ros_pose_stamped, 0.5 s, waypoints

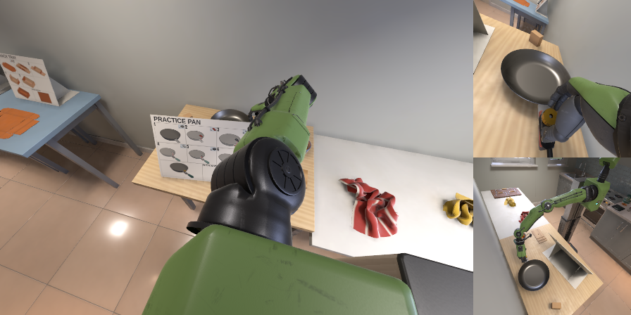R 141 -745 71, -3 11 -99, 91 -41 -7, 43, tips 15 18 124, 24 75 125, 6 76 125, -10 39 63. Base. Head -74 56. Camera 69 -69 699, 15 -54 -83, -96 -27 0
pose: {position: {x: 0.1413, y: -0.7447, z: 0.0710}, orientation: {x: -0.840, y: -0.539, z: -0.019, w: 0.053}}
gripper: {position: 0.0427}
thumb: {thumb_x: 0.0148, thumb_y: 0.0177, thumb_z: 0.1239}
index: {index_x: 0.0239, index_y: 0.0752, index_z: 0.1249}
middle: {middle_x: 0.0059, middle_y: 0.0755, middle_z: 0.1247}
ring: {ring_x: -0.0100, ring_y: 0.0395, ring_z: 0.0630}
base: {forward: 0.0000, left: 0.0000, turn_left: 0.000}
head: {pan: -1.300, tilt: 0.970}

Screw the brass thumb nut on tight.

pose: {position: {x: 0.1418, y: -0.7439, z: 0.0712}, orientation: {x: -0.798, y: -0.602, z: 0.012, w: 0.033}}
gripper: {position: 0.0433}
thumb: {thumb_x: 0.0149, thumb_y: 0.0178, thumb_z: 0.1239}
index: {index_x: 0.0238, index_y: 0.0754, index_z: 0.1249}
middle: {middle_x: 0.0059, middle_y: 0.0756, middle_z: 0.1257}
ring: {ring_x: -0.0100, ring_y: 0.0405, ring_z: 0.0660}
base: {forward: -0.0003, left: 0.0000, turn_left: 0.000}
